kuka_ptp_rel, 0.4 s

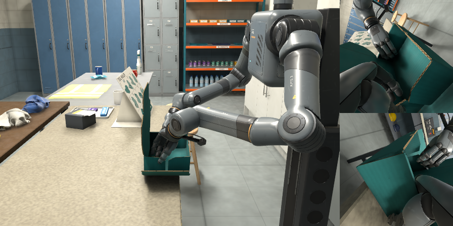R joints 1 44 -40 112 46 -35 -64, 481 -127 801, 54 1 -84, 1 100 1, 4, tips 18 36 122, 24 56 123, 6 57 123, -14 58 120. L joints 3 46 -41 119 43 -41 -47, 471 105 846, 45 -1 -89, -10 99 -6, 18, tips 16 -28 123, 25 -63 125, 6 -62 124, -14 -62 120. Torso joints 734. Base. Camera 408 1140 1325, 3 -96 -29, -100 -3 0

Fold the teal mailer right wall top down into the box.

R: PTP_REL {A1 0.01, A2 0.07, A3 0.06, A4 0.13, A5 0.05, A6 -0.09, A7 0.06}
R: GRIP(0.3)
L: PTP_REL {A1 3.79, A2 13.33, A3 10.22, A4 4.25, A5 32.18, A6 -7.66, A7 -7.50}
L: GRIP(55.2)
L: SET_thumb({thumb_x 0.0, thumb_y 18.6, thumb_z 0.1})
L: SET_index({index_x 1.2, index_y -19.4, index_z 0.0})
L: SET_middle({middle_x 0.0, middle_y -20.0, middle_z -0.1})
L: SET_ring({ring_x -0.8, ring_y -15.7, ring_z -0.2})
SET_torso({t1 -1.0})
